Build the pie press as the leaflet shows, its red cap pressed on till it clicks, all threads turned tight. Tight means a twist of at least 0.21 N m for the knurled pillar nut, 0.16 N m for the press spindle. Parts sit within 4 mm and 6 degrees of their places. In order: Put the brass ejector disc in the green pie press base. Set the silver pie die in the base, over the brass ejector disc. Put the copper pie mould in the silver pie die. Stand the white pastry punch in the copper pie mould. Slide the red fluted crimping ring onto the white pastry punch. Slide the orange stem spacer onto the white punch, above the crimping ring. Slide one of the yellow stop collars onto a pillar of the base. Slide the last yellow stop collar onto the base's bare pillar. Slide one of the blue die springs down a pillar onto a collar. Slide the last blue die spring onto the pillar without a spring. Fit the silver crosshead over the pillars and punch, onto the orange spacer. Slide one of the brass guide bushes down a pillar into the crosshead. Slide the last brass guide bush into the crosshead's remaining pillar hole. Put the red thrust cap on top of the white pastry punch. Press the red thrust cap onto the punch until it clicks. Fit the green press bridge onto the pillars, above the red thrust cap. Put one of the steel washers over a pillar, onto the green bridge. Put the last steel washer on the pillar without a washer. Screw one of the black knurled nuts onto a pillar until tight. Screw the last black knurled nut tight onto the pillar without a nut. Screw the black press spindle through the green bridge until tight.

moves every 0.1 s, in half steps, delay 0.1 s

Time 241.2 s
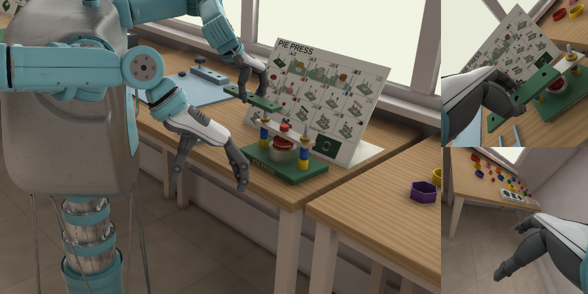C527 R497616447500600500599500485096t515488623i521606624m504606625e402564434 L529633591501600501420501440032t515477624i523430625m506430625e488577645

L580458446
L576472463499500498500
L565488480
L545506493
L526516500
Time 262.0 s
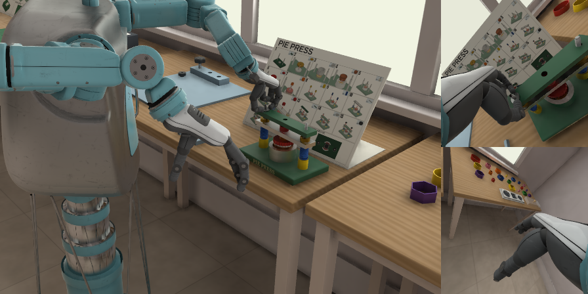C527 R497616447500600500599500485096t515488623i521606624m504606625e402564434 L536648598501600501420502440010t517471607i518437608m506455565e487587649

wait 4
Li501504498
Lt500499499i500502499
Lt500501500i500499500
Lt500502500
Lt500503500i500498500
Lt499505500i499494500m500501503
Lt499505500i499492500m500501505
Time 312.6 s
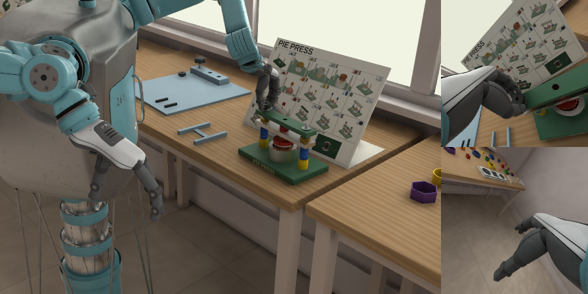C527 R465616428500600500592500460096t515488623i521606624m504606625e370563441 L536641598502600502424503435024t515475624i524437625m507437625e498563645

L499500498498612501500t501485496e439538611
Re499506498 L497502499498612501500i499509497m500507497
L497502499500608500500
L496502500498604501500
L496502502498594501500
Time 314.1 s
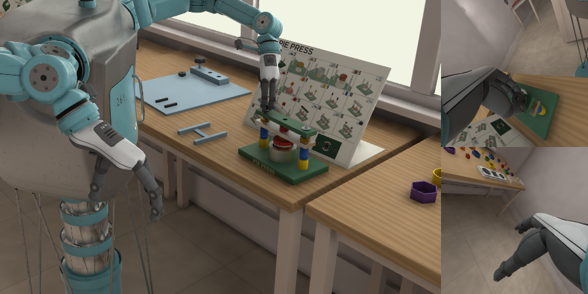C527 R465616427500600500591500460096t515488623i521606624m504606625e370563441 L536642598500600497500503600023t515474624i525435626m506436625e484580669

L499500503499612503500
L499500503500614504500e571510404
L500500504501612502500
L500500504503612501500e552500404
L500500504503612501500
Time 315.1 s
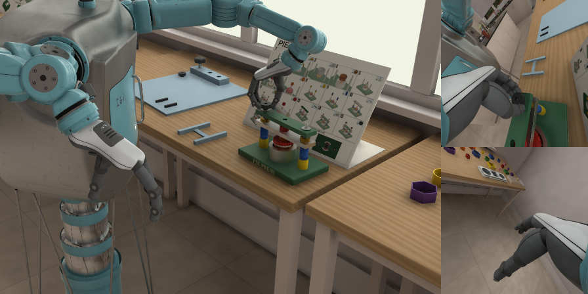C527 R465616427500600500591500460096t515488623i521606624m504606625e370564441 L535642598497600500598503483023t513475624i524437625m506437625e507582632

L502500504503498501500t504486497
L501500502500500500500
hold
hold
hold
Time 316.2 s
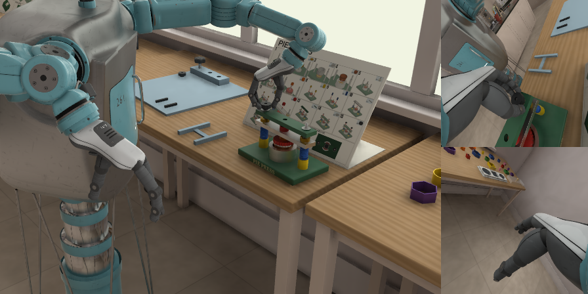C527 R465616428500600500592500460096t515488623i521606624m504606625e370564441 L536642599497600500597503525028t513477624i524435625m507433626e504583641

L499498498499386503500t501504500i500493500m500495499e449498594
L501498497499386503500t501502500
L501498497499386503500t501500500i499496500m499496498
L499498498499386503500m500499500e428490583
L497498499498388501500
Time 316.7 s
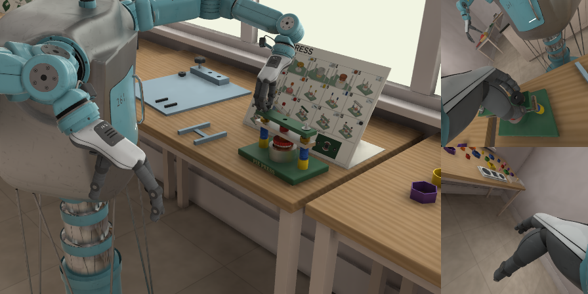C527 R465616428500600500592500460096t515488623i521606624m504606625e370564441 L536642598499600499530502595037t514479624i524428626m506427625e489581664

L499498498498392501500e439468553
L499498498496406502500m500501500
L499498498498422501500
L499500498498432501500
L499500498498432501500e489500509
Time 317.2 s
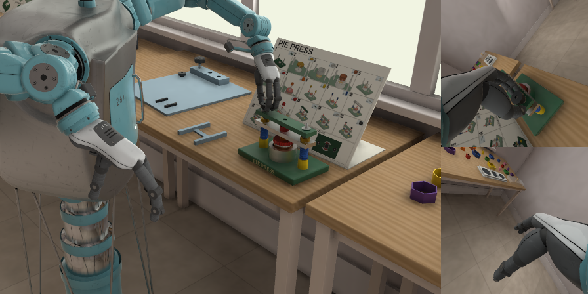C527 R465616428500600500592500460096t515488623i521606624m504606625e370563440 L536642598501600498449502586036t515479624i524428626m507428625e478574672

Re500504500 L499500498500432500500e494520507
Re502504499 L502500499500430500500e503532503
L504500500500422500500e515532494
L503500501502406499500
L503498501502394499500
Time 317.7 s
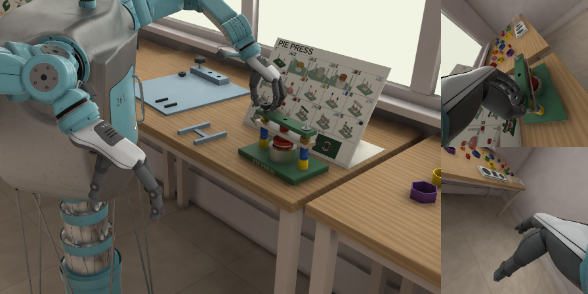C527 R465616428500600500592500460096t515488623i521606624m504606625e370564440 L536642598501600499410502544036t515479624i524428626m507428625e479580673

L504498500501388497500
L502500499500388500500e579490412
L502500499502388499500
L503500501503388501500e565490405
L500502500503388503500e554468398
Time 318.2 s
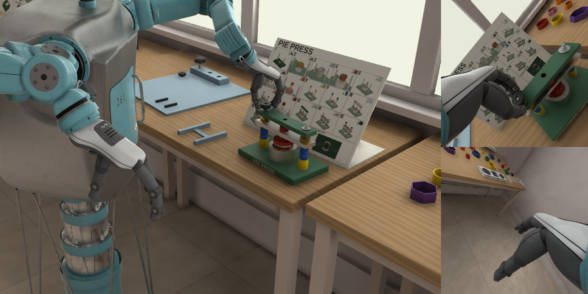C527 R465616428500600500591500460096t515488623i521606624m504606625e370564440 L536642598502600500414502450036t515479624i524428626m507428625e496579655

L498500501503388503500e540444397
L498496501503388501500e528442404
L500498500502408499500e516460429
L502498499502452499500
L500500500500486500500
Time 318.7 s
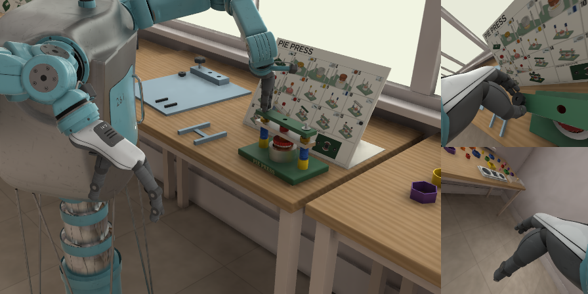C527 R465616427500600500592500460096t515488623i521606624m504606625e370564440 L536642598499600503496503400036t515479624i524428626m507428625e505569631

hold
L500500500
Lt500496500i500505500m500505500
hold
Lt500496500i500506500m500505500
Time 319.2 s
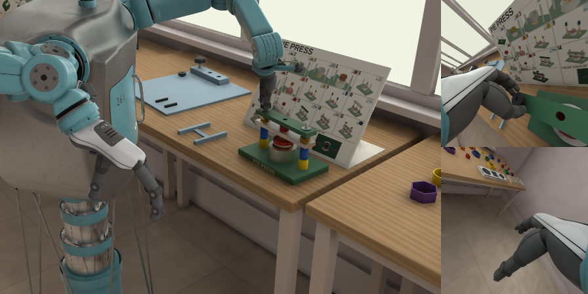C527 R465616427500600500592500460096t515488623i521606624m504606625e370564440 L536642598499600503498503400032t515477624i524430626m507430625e505569631

Lt500501500i500506500m500505500
Li500506500m500505500
Li500506500m500505500
Lt501499500i500502500m500501500
Lt501492499i500503499m500501499
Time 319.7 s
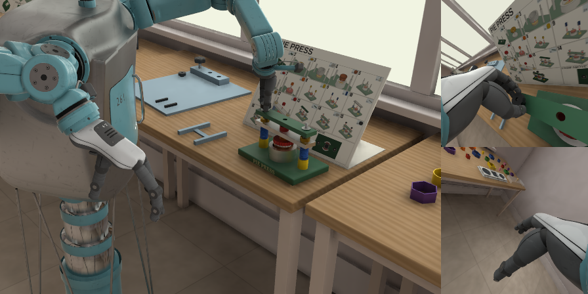C527 R465616428500600500592500460096t515488623i521606624m504606625e370564440 L536642599499600503498503400027t515479624i524437626m507437626e505569631

Lt501486498i499505498m500504498
Lt501483496i499508497m499506497
L500500500500520500500m499507497
L503500501500564500500t502484496i498510497m499508497
L501500502499598498500e476478553
L500500500499610498500
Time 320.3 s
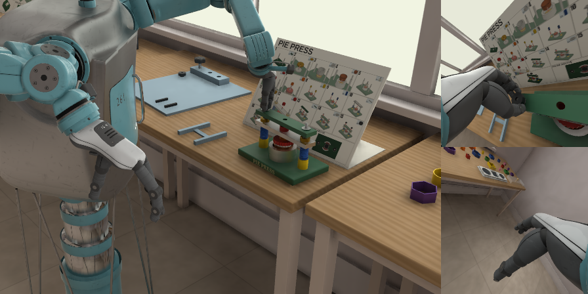C527 R465616427500600500592500460096t515488623i521606624m504606625e370564440 L536642598500600503469503405023t515475624i524437626m506437625e504568633

L500500500498612501500i499510497e460486577
L499500498498612501500
L497500499498612501500e440520602
L497502499498612501500t500484496m500506498e431548608
L497500499498610501500
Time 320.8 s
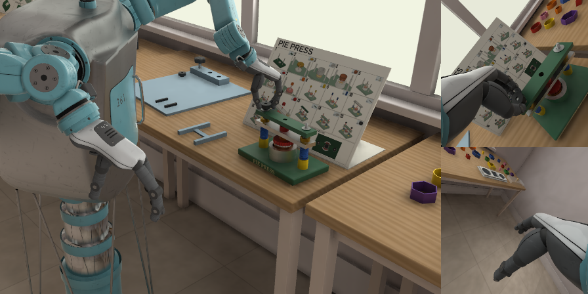C527 R465616428500600500592500460096t515488623i521606624m504606625e370564441 L536642598502600500401502487023t515475624i524437626m506438625e489569661

L496500502500604500500
L496502502498596501500
L496502502498582501500
L496502502498570501500
L499502503498564501500i498512497m500509497
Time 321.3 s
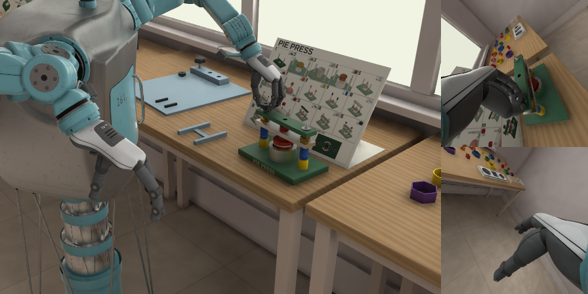C527 R465616427500600500592500460096t515488623i521606624m504606625e370564441 L536642598502600499419502559023t514474624i524436626m506436625e479573672

L499500503499564503500e503514501
Re498500501 L499500503499564503500e509534501
L499502503499566503500e514548497
L500502504499574503500e528552484
L498502505501592502500
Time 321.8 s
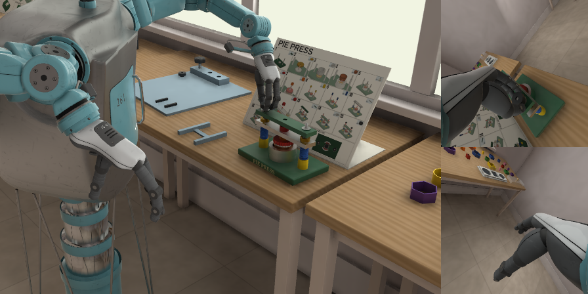C527 R465616427500600500592500460096t515488623i521606624m504606625e370564441 L536642598501600497466503594023t514474624i524436626m506437626e479579672

L497502503499606503500
L499502503499612503500
L500500504499614503500e572512417
L500502504501614502500
L500502504501612502500e563496401
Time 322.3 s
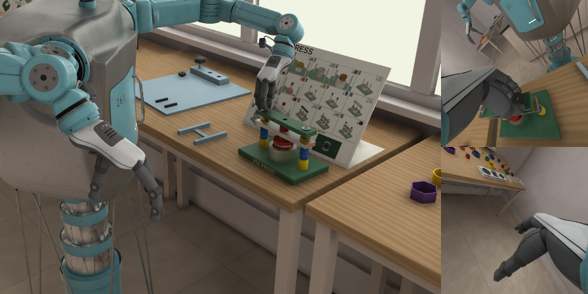C527 R465616427500600500591500460096t515488623i521606624m504606625e370564441 L536642598499600497558503581023t514474624i524436626m506436626e494586658

L500502504501612502500
L502500504503612501500e540490408
L502500504503612501500
L502500504503596501500e521474435
L502500504503554501500t504486497i498512496
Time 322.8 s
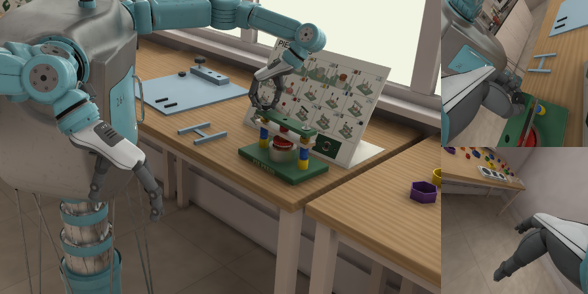C527 R465616427500600500592500460096t515488623i521606624m504606625e370564441 L535642598497600499599503487023t513474624i524437626m506436626e507583632

L502500504503518501500
hold
hold
L501500502500500500500
hold
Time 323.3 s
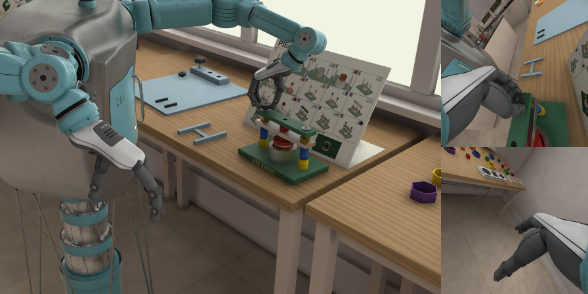C527 R465616427500600500592500460096t515488623i521606624m504606625e370564441 L535642598497600500598503478023t513475624i524437626m506437626e507582631

hold
hold
L503500501501494502500t503489498i498508498m500505498
L503500503503484501500t501497499i500502499m500502499
L503500503503448501500t500501500i500499500m500499500
L501502502500410500500t501502500i500499500m500499500e487504548
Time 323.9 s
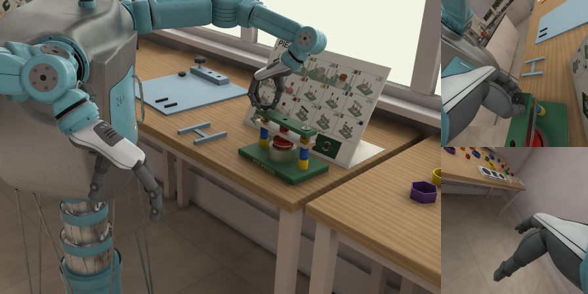C527 R465616427500600500592500460096t515488623i521606624m504606625e370564441 L536642598497600500600503493025t512476624i524436626m506435626e507583633

L501502502500390500500t501502500i500499500m500499500
L500500500501386502500t501503500i500498500m500499500
L501498497499386503500t500505500i500492499m500495499e454500590
L501498497499386503500t501503500i499491499m500495498
L499498498499386503500t501500500i499492499m500496498
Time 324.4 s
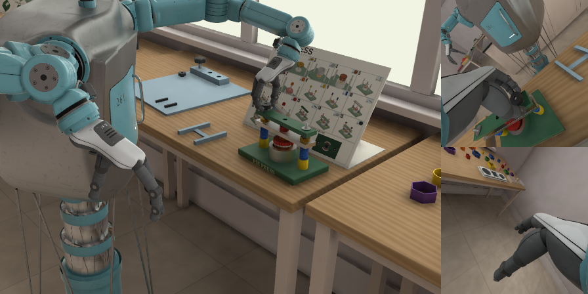C527 R465616427500600500592500460096t515488623i521606624m504606625e370563441 L536642599499600499561502580036t514480624i524429625m506429626e497582654

L499498498499388503500t501498500i499497500m500498499e433488581
L499496498498390501500t501498500i500501500m500500501
L499498498498396501500
L499498498496408502500e453470538
L499500498498424501500m500501500
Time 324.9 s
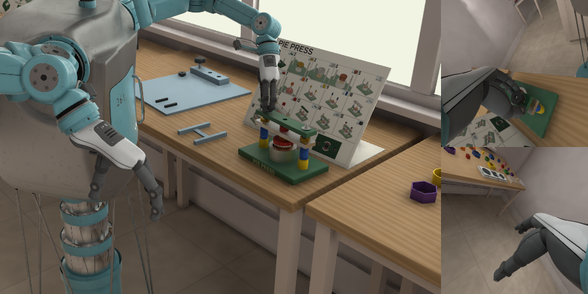C527 R465616428500600500592500460096t515488623i521606624m504606625e370564441 L536642599500600498479502598036t515479624i524428625m506427626e483580669

L499498498498432501500
L499500498498434501500e486488508
L499500498501434502500e493510509
Re500500500 L502500499501434502500e498526505
L503500501500430500500e504536500
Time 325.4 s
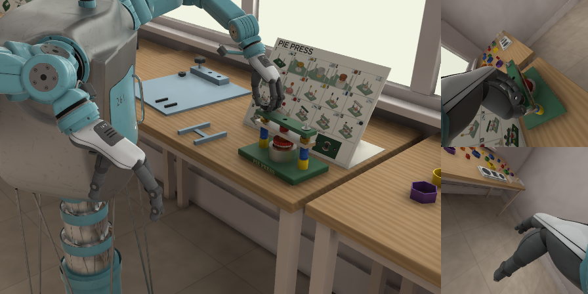C527 R465616428500600500592500460096t515488623i521606624m504606625e370563441 L535642598500600499422501563036t515479624i524428625m506428626e478576673

L503500501501416497500e524532484
L503500501501400497500
L504498498499392498500
L504500498500390500500e576494426
L503500501503388501500e579486408
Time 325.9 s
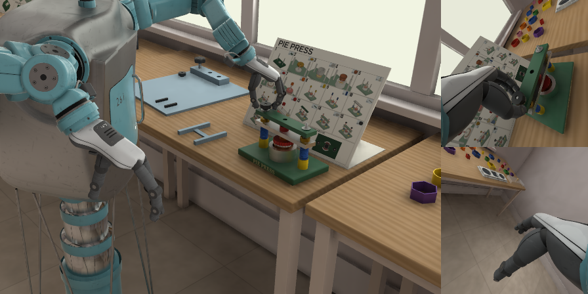C527 R465616428500600500591500460096t515488623i521606624m504606625e370563441 L536642598502600499400502491036t515479624i524428625m506428626e486581667

L503498501503388501500
L500500500503388501500e562486402
L498504501503390501500e549462403
L500500500503390501500e536440401
L500496500503396501500e525450412
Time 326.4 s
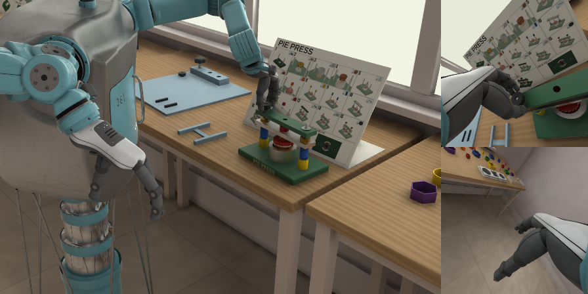C527 R465616428500600500592500460096t515488623i521606624m504606625e370563441 L536643599501600502454502411036t515479624i524428625m506428626e502576644

L500496500502432499500
hold
L501500502500496500500
hold
Lt500498500i500502500m500503500
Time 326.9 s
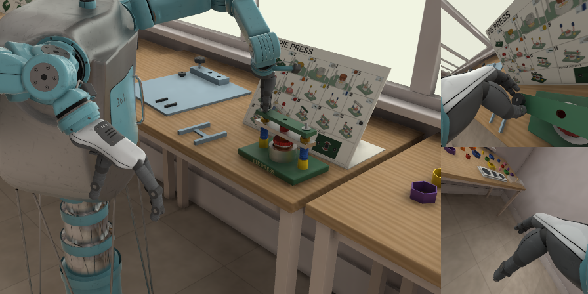C527 R465616428500600500591500460096t515488623i521606624m504606625e370564441 L536642599500600503493503400036t515479624i524428625m506428626e505570632

Lt500495500i500504500m500506500
L500500500i500504500
Lt500501500i500504500m500506500
Li500504500m500506500
Li500504500m500506500
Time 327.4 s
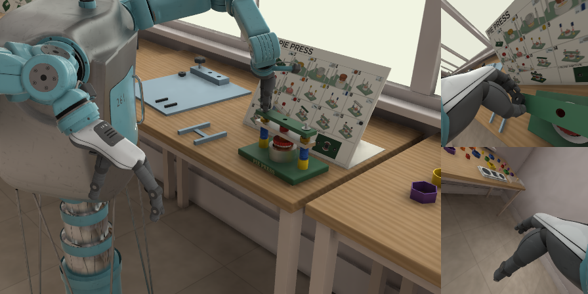C527 R465616427500600500591500460096t515488623i521606624m504606625e370564441 L536642598500600503492503400029t515477624i524433625m506435626e505570632

Li500504500m500501499
Li500504500
Li500504500m500499499
Lt500496500i500501500m500503500
Lt501490499i499503499m500506499
Lt501485497i499506498m500508497
L500500500500508500500
L502500499500544500500t501490497i499505498m499506497e490486519
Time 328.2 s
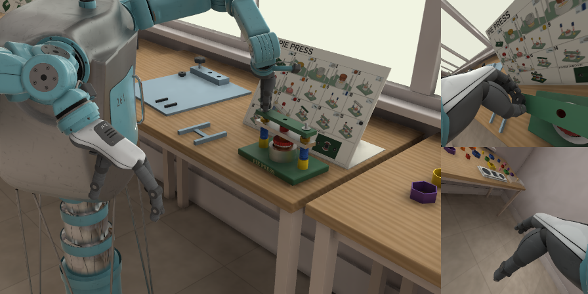C527 R465616428500600500592500460096t515488623i521606624m504606625e370564441 L536642599500600503492503400025t515476624i524437625m507437626e505570633

L502500499500584500500t500491498
L500500500500606500500e471480561
L500500500498610501500t500489498i499506499m500506498
L499500498498610501500t500487497i499507498e452488584
L497500499498610501500t500485497m500507498
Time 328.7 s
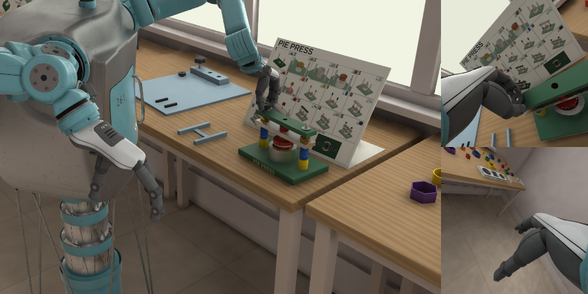C527 R465616427500600500592500460096t515488623i521606624m504606625e370564441 L536642598501600502423502437024t516476624i523437625m506437625e497566649

L496500500498610501500m500508497e432526603
L496500500498608501500t500487497i499508498e426546601
L498502501497604499500t499488497i499509497
L496502502498598501500
L496502502498588501500
